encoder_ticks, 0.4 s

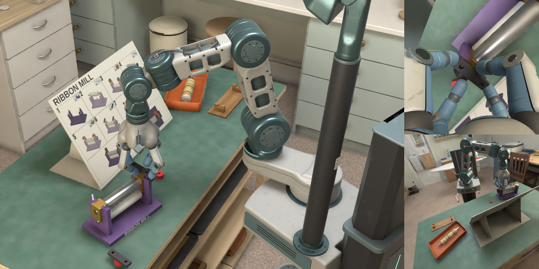R joints -18 -44 8 105 0 67 54, 378 362 134, 0 0 -100, 99 15 0, 62, tips 0 -40 157, 22 0 152, 0 41 157, -23 0 152. Torso joints 509. Base. Camera -579 1028 1090, 59 -55 -59, -67 -74 2
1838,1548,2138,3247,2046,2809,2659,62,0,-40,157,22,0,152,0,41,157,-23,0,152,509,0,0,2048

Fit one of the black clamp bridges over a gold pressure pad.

1840,1545,2144,3259,2046,2790,2660,47,0,-27,153,20,0,151,0,19,150,-20,0,151,510,0,0,2048
